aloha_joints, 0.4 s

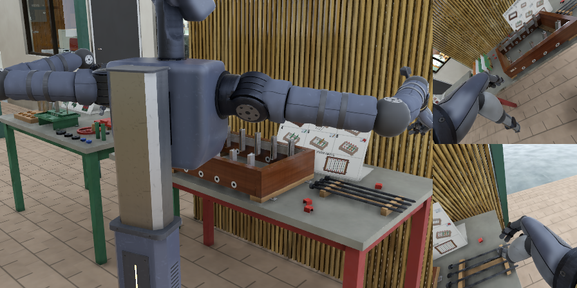R joints 38 82 -32 81 79 -52 67, 577 -583 299, 42 47 -78, 57 -80 -17, 18, tips 15 30 124, 24 63 125, 6 63 125, -10 40 66, -21 39 59. L joints 88 116 -76 131 99 -61 -1, 340 419 333, 0 0 -100, -95 30 0, 96, tips 15 12 123, 21 -106 124, 4 -106 125, -13 -107 122, -28 -104 102. Torso joints 726. Base. Camera -1010 -614 683, 87 40 -28, 41 -91 -1
[1.533, 2.016, -1.329, 2.288, 1.731, -1.072, -0.019, 1.00, 0.015, 0.012, 0.123, 0.021, -0.106, 0.124, 0.004, -0.106, 0.125, -0.013, -0.107, 0.122, -0.028, -0.104, 0.102, 0.660, 1.428, -0.556, 1.409, 1.379, -0.902, 1.164, 0.18, 0.015, 0.030, 0.124, 0.024, 0.063, 0.125, 0.006, 0.063, 0.125, -0.010, 0.040, 0.066, -0.021, 0.039, 0.059, 0.726, 0.000, 0.000, 0.000]

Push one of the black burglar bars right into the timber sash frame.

[1.534, 2.015, -1.327, 2.287, 1.733, -1.074, -0.019, 1.00, 0.015, 0.012, 0.123, 0.021, -0.106, 0.124, 0.004, -0.106, 0.125, -0.013, -0.107, 0.122, -0.028, -0.104, 0.102, 0.986, 1.246, -0.866, 1.310, 1.306, -0.982, 0.973, 0.19, 0.015, 0.030, 0.124, 0.024, 0.063, 0.126, 0.006, 0.063, 0.125, -0.010, 0.040, 0.066, -0.021, 0.039, 0.060, 0.725, 0.000, 0.000, 0.000]
